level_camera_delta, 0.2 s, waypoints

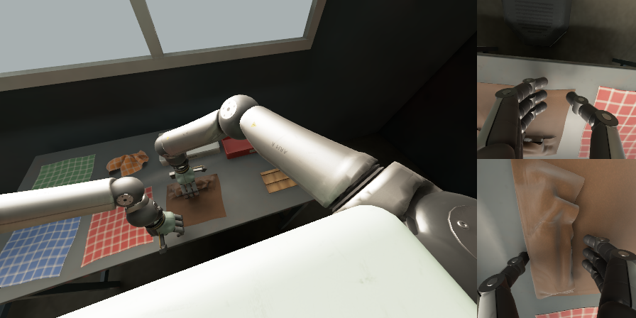R -228 701 346, 2 100 -5, 31 -5 -95, 87, tips 0 -54 145, 23 51 147, 0 51 147, -23 50 147. L -263 677 140, 0 100 0, -95 0 -31, 30, tips 0 25 145, 23 -23 147, 0 -23 147, -23 -22 147. Base. Head -18 54. Camera 1544, 0 81 59, 100 0 0

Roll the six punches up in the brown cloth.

R500500499501500500499t500500500i500500500m500500500r500500500 L500500500500500500499t500500500i500500500m500500500r500500500 B500500500
